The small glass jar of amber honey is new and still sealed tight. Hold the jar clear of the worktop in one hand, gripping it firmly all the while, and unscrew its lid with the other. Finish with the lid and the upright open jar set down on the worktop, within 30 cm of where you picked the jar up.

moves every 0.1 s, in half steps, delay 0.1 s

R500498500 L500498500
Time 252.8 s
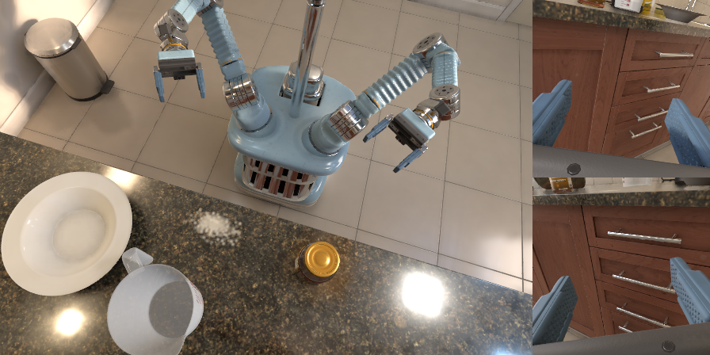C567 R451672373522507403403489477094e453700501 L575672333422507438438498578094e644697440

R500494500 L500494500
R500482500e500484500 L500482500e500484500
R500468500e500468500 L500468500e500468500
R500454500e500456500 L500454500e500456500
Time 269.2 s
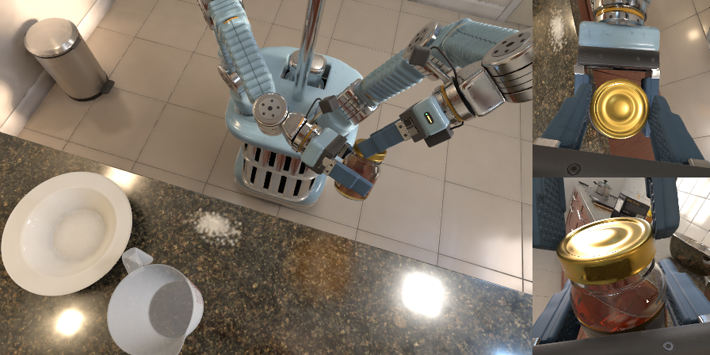C567 R554637300580502441452443433074e477631410 L550626313437577490558555561058e597633378

L497494501512458528500
L497494501515442537500
L498494499518424548500e597520587
L501492498522414557500
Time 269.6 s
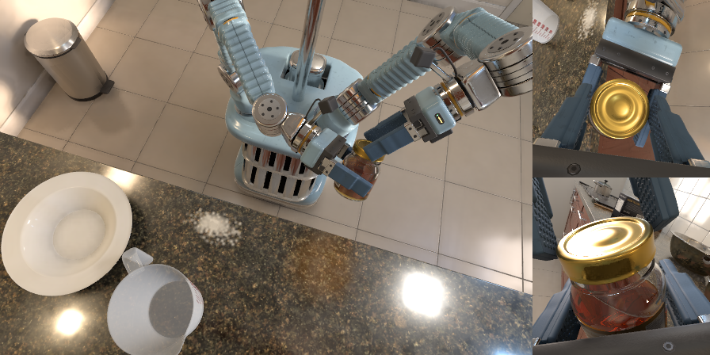C567 R554637300580502441452443433074e478631409 L549626312428564474522558579058e608633389

L502492497523408563500
L504492498524408561500
L502492501519422551500
L502494501514440539500
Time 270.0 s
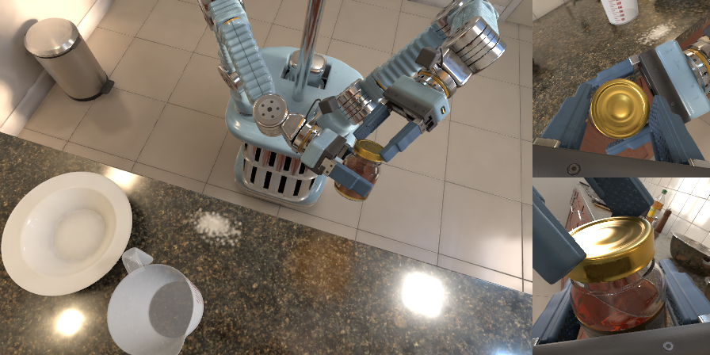C567 R554637300581502441452443433074e478631409 L550625311434541436449538577058e623639408

L500492504507468523500
L500488507504488509500
hold
hold
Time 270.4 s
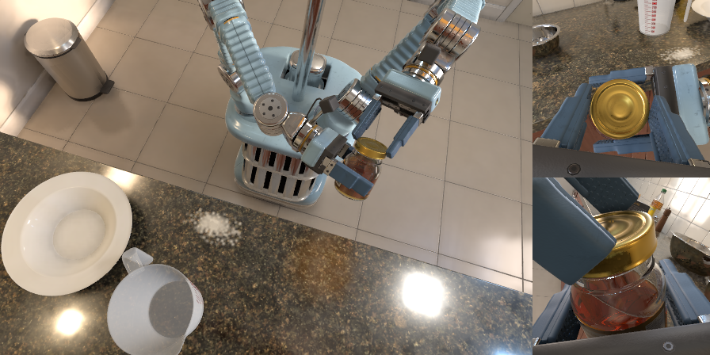C567 R554637300580502440452443433074e478631410 L550624312444535425429526566058e620639417

hold
L500490507
L504484509501500498500
R497494501 L511472504506498497500
R492494498501502498500 L518464492514496496500
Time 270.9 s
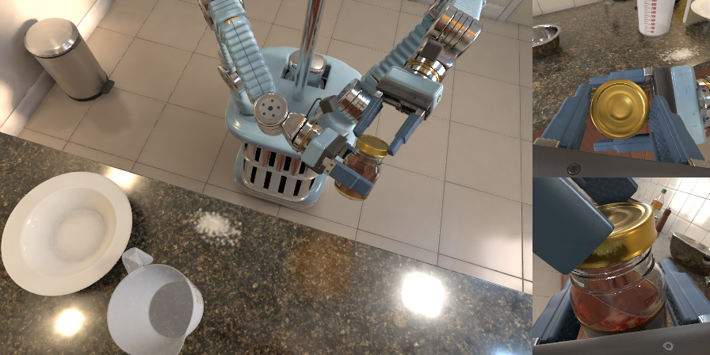C567 R554637300580502440452443433074e478631410 L551622313444536426429526566058e620638417

R480492486505504496500 L527464470525494494500
R465490472510508492500 L530472448533492492500
R446486454514512488500 L523494434531492491500
R432482441517516482500 L511520425528492491500
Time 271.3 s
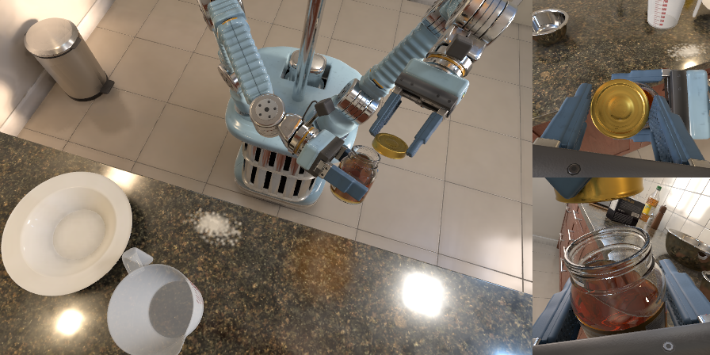C567 R551636297579502438449447433074e477632409 L556616307448550431428518567058e614634406

R420480432520520482500 L499544418524492491500
R415482424524524479500 L492560412521492492500
R418488422524526479500 L491564413520494493500
R427496422526526480500 L491564416520494493500
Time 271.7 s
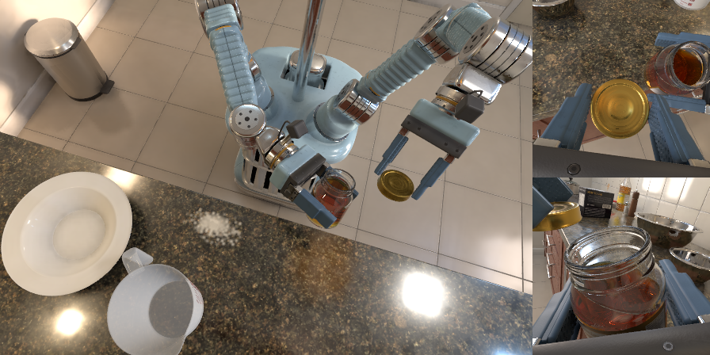C567 R536634283570503429434464434074e478633403 L557624290455565439425510566058e605633388

R434506419528530480500 L490566415518494492500
R439516418531532479500e545524448 L488566414518494492500
R451524425526530483500 L489562419517494494500
R468528440522524487500 L490560427515494495500
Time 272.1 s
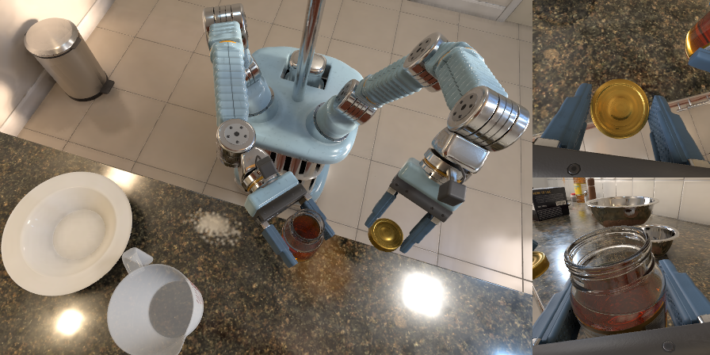C567 R522636265555510417418488444074e483637394 L556638272460575447423504564058e596636369

R481534454514518492500 L491554437509496496500
R492538470508510495500 L492550447506498497500
R500536481504504498500 L494540464
R501530491 L495528481
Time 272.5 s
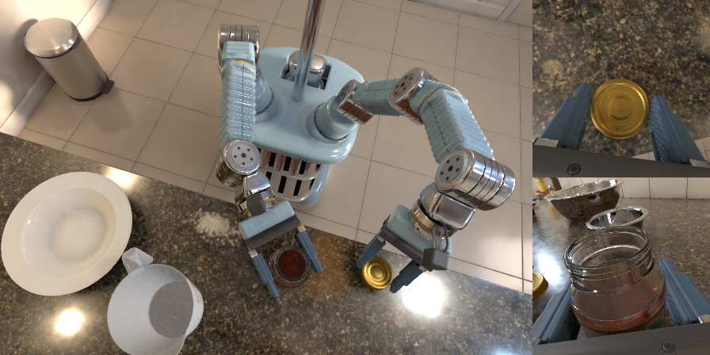C567 R518643255545517412411499454074e489642386 L554651258464581453421500562058e589644354

R503516499 L497514494
R501506503 L498506499
hold
L499498502
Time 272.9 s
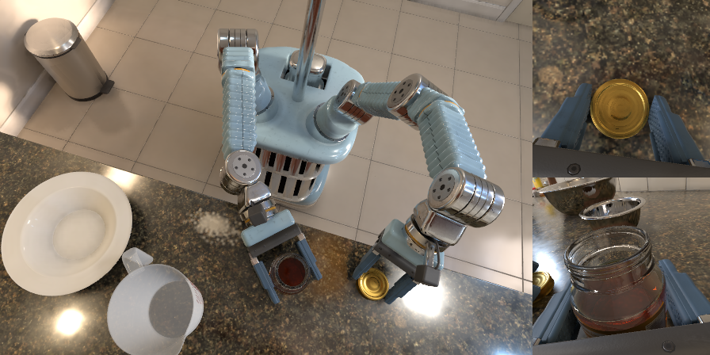C567 R518648253545517412411500454074e488643385 L554655255464581453421500562058e589645352

hold
hold
R498500503500500500521 L499498502500500500522
hold
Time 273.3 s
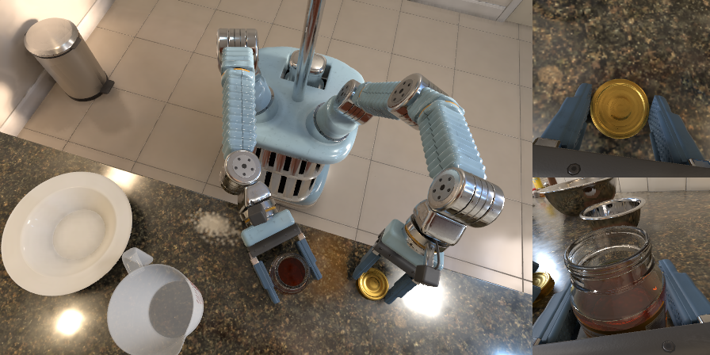C567 R518648253545517412411500454074e488643385 L554655255464581453421500562058e589645352

hold
hold
R498496508 L500492504
R493496517502500501500 L500488507500498500500
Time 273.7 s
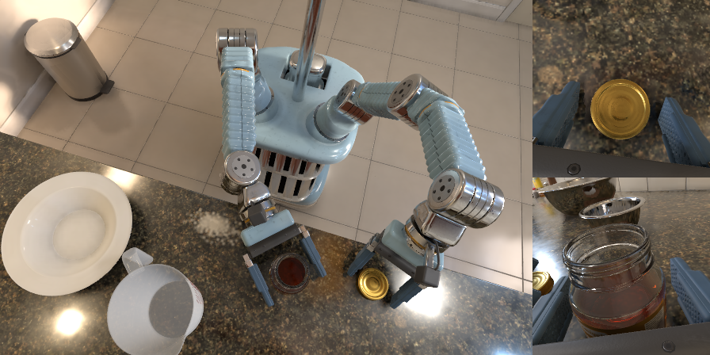C567 R518649253545517412411500454094e488643385 L554656255464581454421500562080e589645352

R484492535 L501478517
R473486554 L502466532496498502500
R467476569503500499500 L506454552490500506500
R464470576504500500500 L510446573485500510500
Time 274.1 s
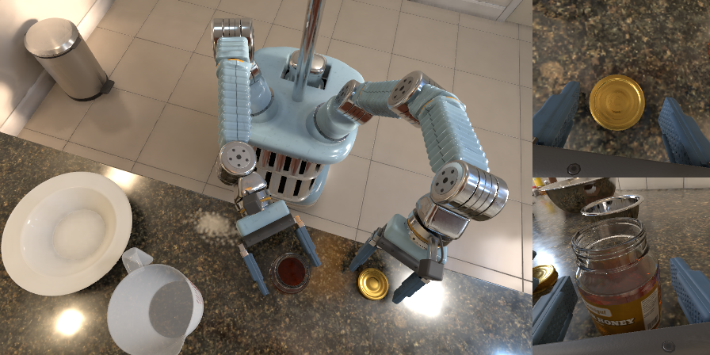C567 R515648259545517412411500454094e484639391 L554652258464580453420500561080e590643355

R463466578507500504500 L513444584483500513500
R461462577509500505500 L511450583485500514500
R467466564510500506500 L509460568487500511500
R475474546509500505500 L507472548491500507500
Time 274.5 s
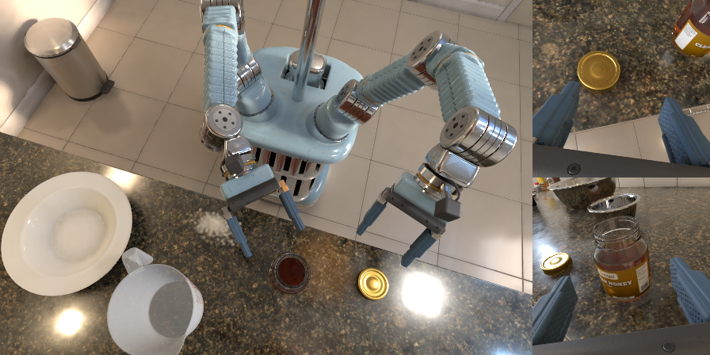C567 R508641274544521413411500454094e479632406 L556642273458571444420500560080e600635376

R485484526 L503482530495502504500
R493490512
hold
L499498502500500500500
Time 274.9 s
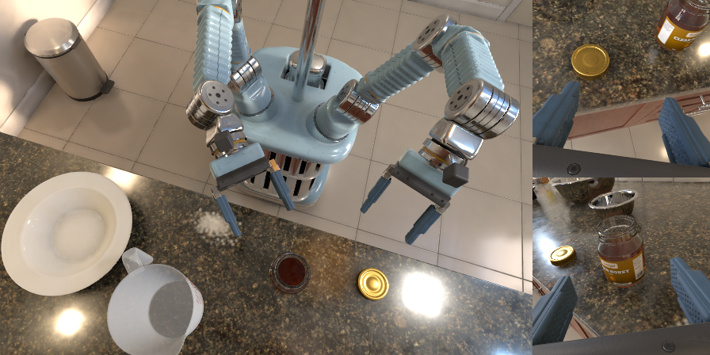C567 R504638281544526414411500455094e477631411 L557638280455567441421500561080e604633384

hold
hold
hold
hold
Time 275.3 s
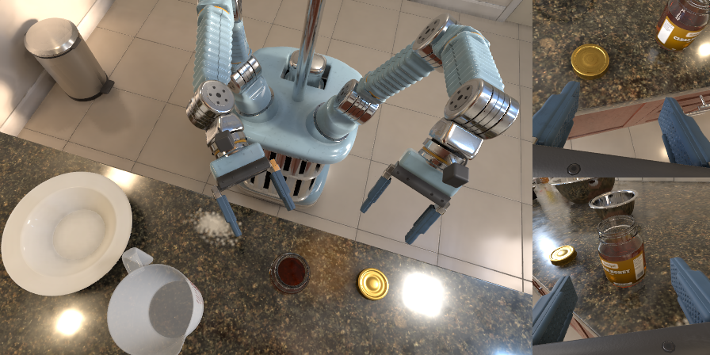C567 R504638281544526414411500454094e477631411 L557639280455567441421500561080e604633384

hold
hold
hold
hold
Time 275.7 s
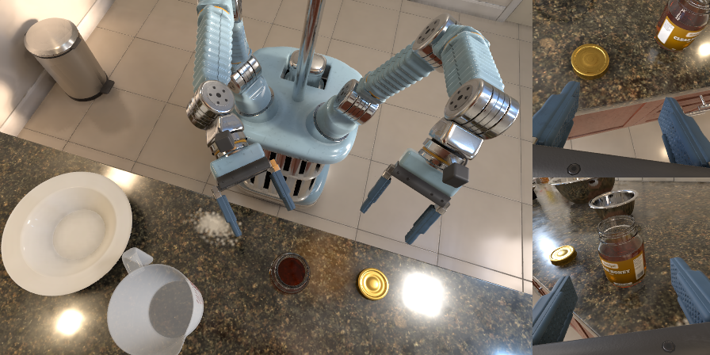C567 R504638281544526414411500454094e477631411 L557639280455567441421500561080e604633384

hold
hold
hold
hold
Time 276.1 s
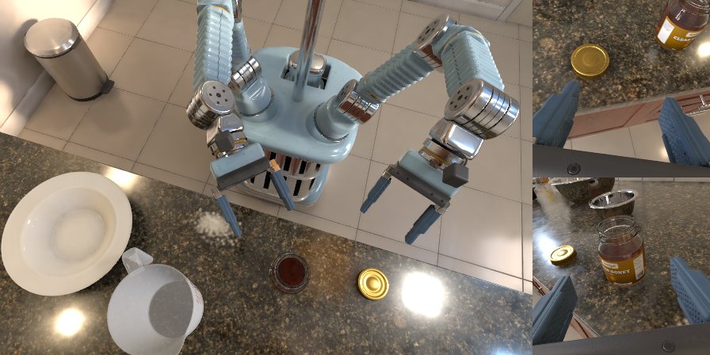C567 R504638281544526414411500454094e477631411 L557639280455567441421500561080e604633384

done
